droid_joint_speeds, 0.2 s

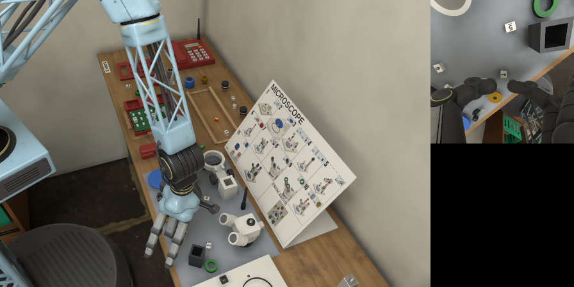R joints 28 40 -28 128 50 24 64, 364 -396 44, 1 1 -100, -95 -30 -1, 16, tips 0 -21 158, 30 122 159, 0 18 161, -30 124 157. Torso joints 492. Base. Camera 21 -802 933, 51 46 -72, 70 -71 5

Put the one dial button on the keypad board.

[0.11, 0.07, 0.11, -0.02, 0.08, -0.08, -0.10, 0.90, 0.000, 0.000, 0.000, 0.000, 0.000, 0.000, 0.000, 0.000, 0.000, 0.000, 0.000, 0.000, 0.000, 0.000, 0.000, 0.00]
